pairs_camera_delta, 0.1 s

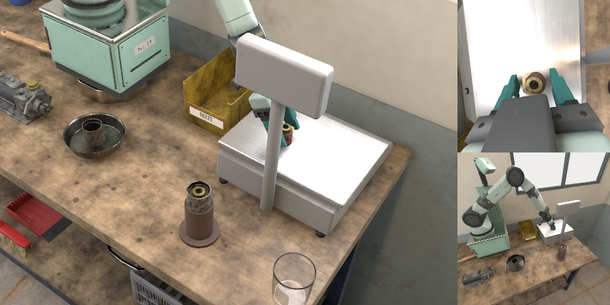R 128 -44 1213, 38 81 45, -50 59 -63, 57. Camera 1835, 3 -72 -69

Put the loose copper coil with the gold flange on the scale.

position x=+0 y=+0 z=+0
